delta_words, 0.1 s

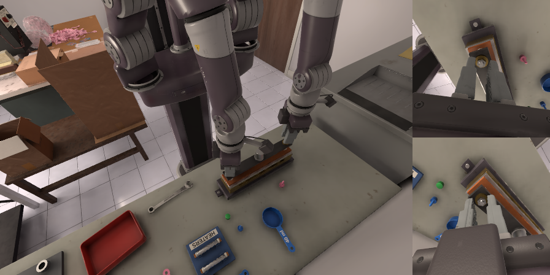R 27 489 290, 0 100 0, 8 0 100, 20. L 226 486 398, -1 100 1, -2 1 -100, 20. Base. Camera 1436, -7 76 65, 100 9 0

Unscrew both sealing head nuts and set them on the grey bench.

R down 4 away 1 tipaway 0 L down 5 away 1 tipaway 0 B500500500
